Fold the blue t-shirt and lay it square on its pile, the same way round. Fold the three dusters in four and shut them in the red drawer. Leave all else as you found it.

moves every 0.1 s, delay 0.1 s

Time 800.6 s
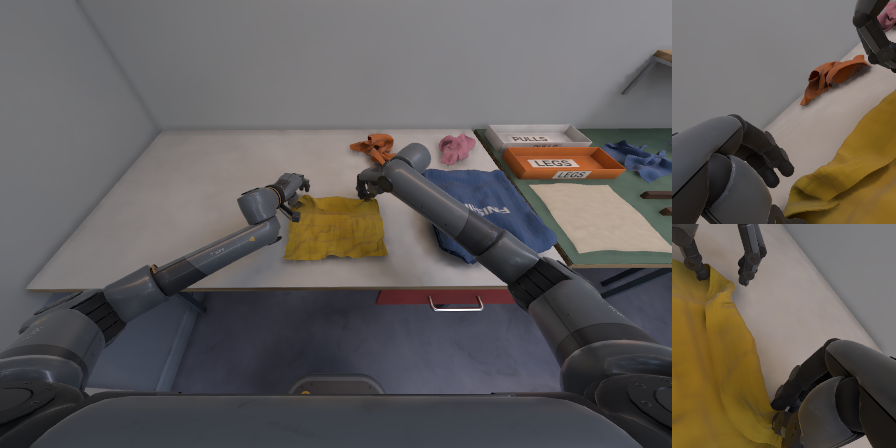C552 R523633379500600500438500579000t517546620i524558625m506558624r487552621e589594287 L472634381514591540469542415040t517482623i526425625m506425624r485424621e399596273 E500552

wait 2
L501500501
L503500502
L504500503
L504500503t500497500i500503500m500503500r500503500
L503500501t500495500i500505500m500505500r500505500
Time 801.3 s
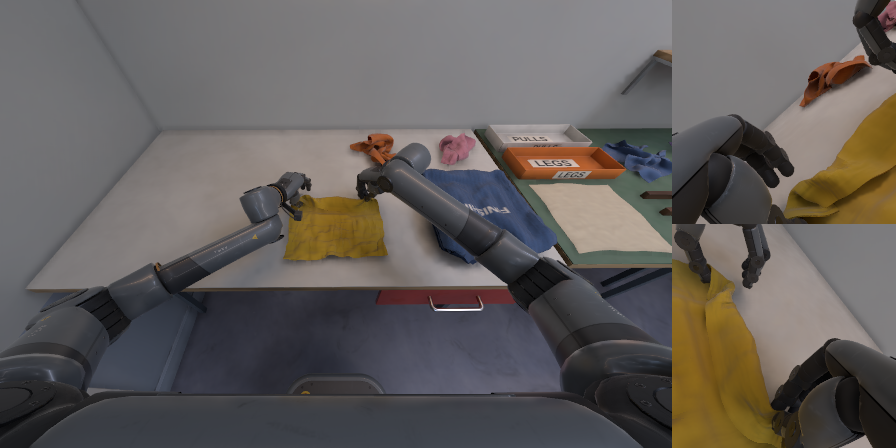C552 R523633379500600500438500579000t517546620i524558625m506558624r487552621e589594287 L473634382514591540469542415040t517482623i526425625m506425624r485424621e400596274 E500552

L501500499t500495500r500505500
L500500498t500496500m500501500r500505500
L499500498t501486497i499507498m500503499r500505500
L500500498t500499500i500501500m500501500r500502500
L500500498t501493498i500505499m500504499r500504500
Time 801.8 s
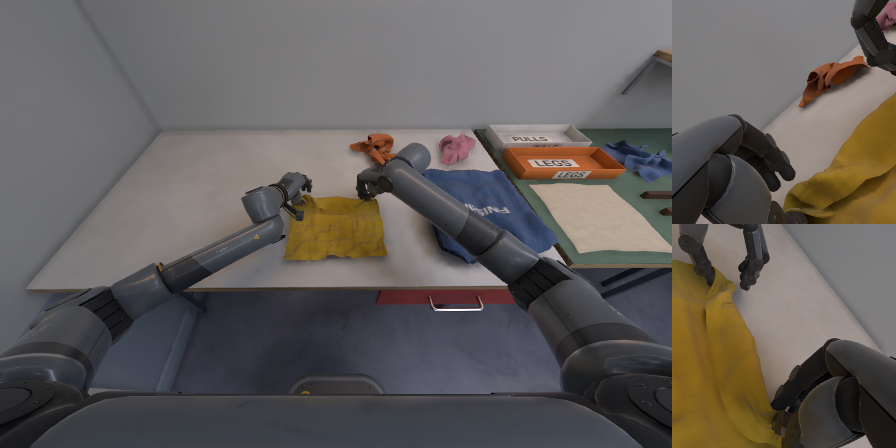C552 R523633379500600500438500579000t517546620i524558625m506558624r487552621e589594287 L474634382514591540469542415026t517473623i526431624m506429624r486432621e401597274 E500552

L500500497t500504501i500499501m500501500
Lt500500501i500502501m500504501
L499500498i500502501
L499500498i500503500m500504500
L500500498t501487497i499508498m500504499r500504500
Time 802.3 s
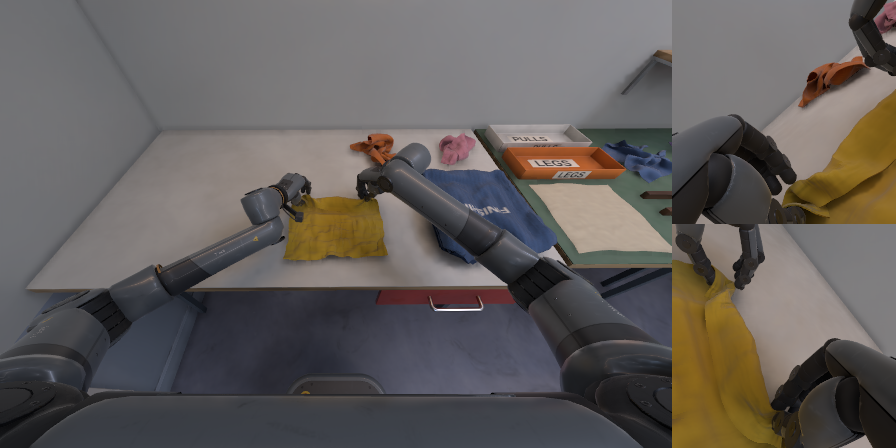C552 R523633379500600500438500579000t517546620i524558625m506558624r487552621e589594287 L473634381514591540469542415021t517471623i525434625m506434625r486436621e400597273 E500552

L500500498t502474491i499515495m500507497r500505500
L500500498t504466484i498520492m500510496
Lm500509497r500503500
L500500499t504479489i499516494r500503500
L500500498m500506498r500503500
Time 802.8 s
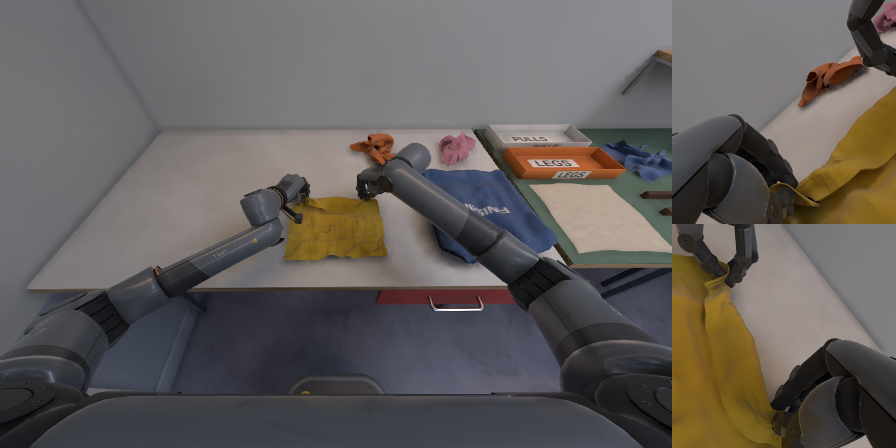C552 R523633379500600500438500579000t517546620i524558625m506558624r487552621e589594287 L473634380514591540469542415000t517453618i524443623m506442622r486441621e400597273 E500552

Lt505479489i499517493m500507498r500503500
Lt505478488i499518492m500508497r500503500
Li498519492
Lt505478488m500509497r500502500
Lt505477488
